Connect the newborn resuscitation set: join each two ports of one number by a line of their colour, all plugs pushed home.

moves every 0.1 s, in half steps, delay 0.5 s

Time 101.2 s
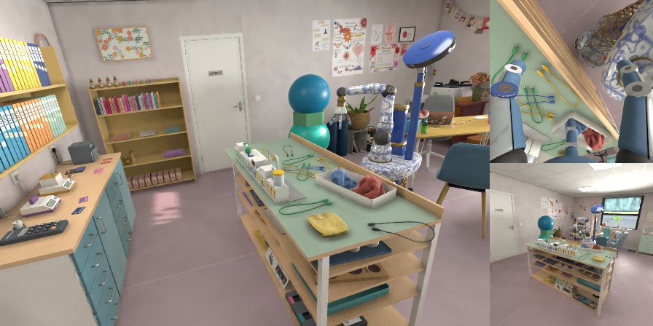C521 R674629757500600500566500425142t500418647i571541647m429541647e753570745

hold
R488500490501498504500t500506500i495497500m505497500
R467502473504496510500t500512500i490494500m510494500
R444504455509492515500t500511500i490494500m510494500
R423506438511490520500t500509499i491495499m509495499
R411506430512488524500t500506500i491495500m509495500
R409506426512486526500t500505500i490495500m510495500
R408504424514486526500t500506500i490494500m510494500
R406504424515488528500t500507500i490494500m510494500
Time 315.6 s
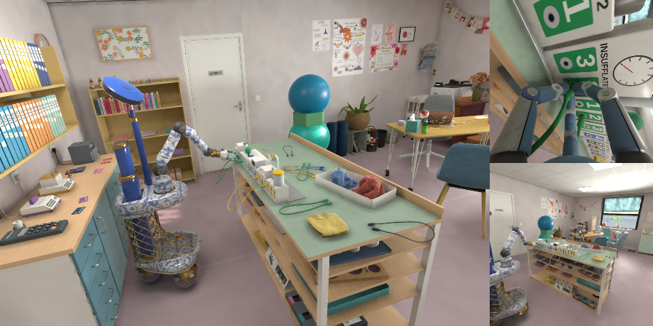C521 R464687771591536521541437434009t500487645i509505645m486506645e368602724

R513502508459502484500
R514502510457502485500
R513502508470502491500
R513504504485500494500
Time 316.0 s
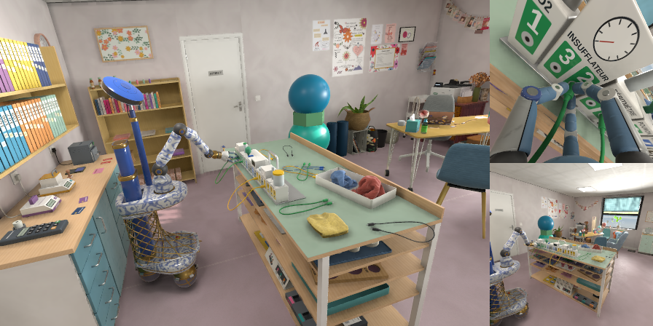C521 R464686771585535539547479414009t500487645i509505645m487506645e372602712

hold
hold
R506504501498502500500t500517491i480486484m527488483
R502504498t500506497i493495495m510495495
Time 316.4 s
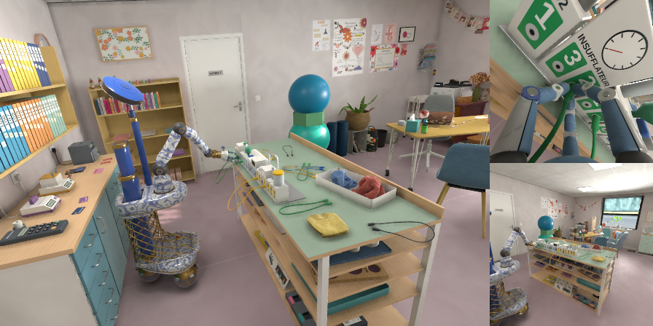C521 R464686772588536531544458421009t500488644i507507644m484505646e371602717

R500504498t500499500i501500500m500499500
R500504498t500499500i501500500m499500500
R497502496t500499500i501500500m499500500
R493500495t500498499i501501499m498501499
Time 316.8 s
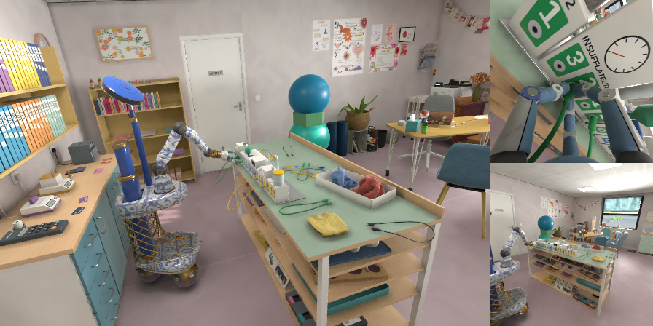C521 R464686772589535529544454423009t500488644i506507644m484505646e370602718

R483494493t500495500i505502500m497502500
R472490490t500493501i509503500m498504500
R460484488t500493502i508502502m499504501
R451480486t500497502
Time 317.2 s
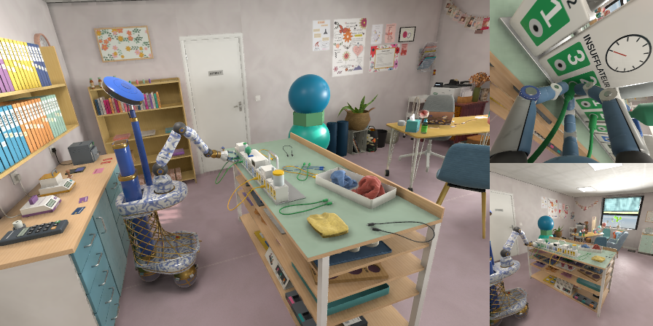C521 R463687771589536529543454423014t500486645i509509645m483506646e370602719

R448480482i503500501
R457482485m500501500
R476490492
R491496497
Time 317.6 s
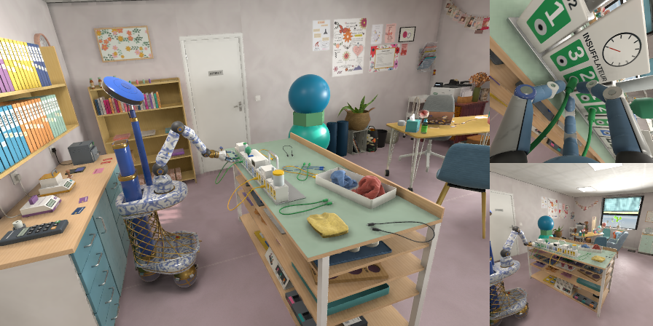C521 R459685770589536529543454423024t500479645i515511645m481509646e367600718

hold
R500500500
hold
R500494500e505494495
